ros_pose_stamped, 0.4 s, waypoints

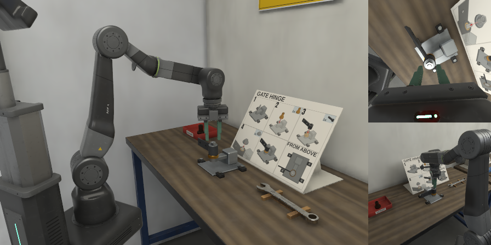R 393 -320 134, 0 0 -100, 51 -86 0, 34. Base. Camera -560 -762 507, 82 49 -29, 50 -87 -5
pose: {position: {x: 0.3930, y: -0.3198, z: 0.1336}, orientation: {x: -0.964, y: -0.265, z: 0.001, w: 0.000}}
gripper: {position: 0.0343}
base: {forward: 0.0000, left: 0.0000, turn_left: 0.000}

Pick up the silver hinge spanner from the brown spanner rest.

pose: {position: {x: 0.3641, y: -0.3773, z: 0.1542}, orientation: {x: -0.837, y: -0.548, z: 0.000, w: 0.000}}
gripper: {position: 0.0443}
base: {forward: -0.0002, left: -0.0001, turn_left: 0.000}
